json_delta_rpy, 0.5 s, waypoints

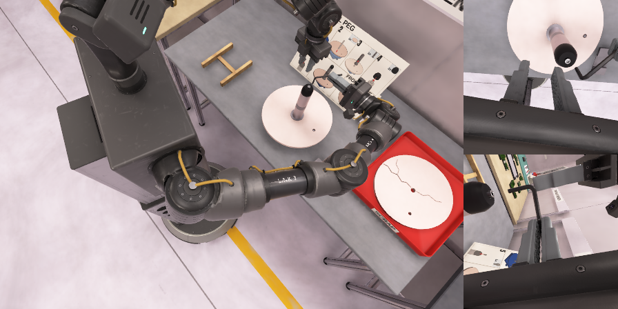R 636 -27 338, -29 96 0, 0 0 100, 5. L 576 53 347, 0 0 -100, 14 -99 0, 30. Base. Camera 124 -399 1086, 11 33 -94, 91 -41 -3

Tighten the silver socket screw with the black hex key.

{"right": {"position": {"x": -3.5, "y": 10.0, "z": -14.8}, "rotation": {"roll": 0.1, "pitch": 0.1, "yaw": 0.1}, "grip": 0.00}, "left": {"position": {"x": -0.4, "y": -1.5, "z": 0.2}}}
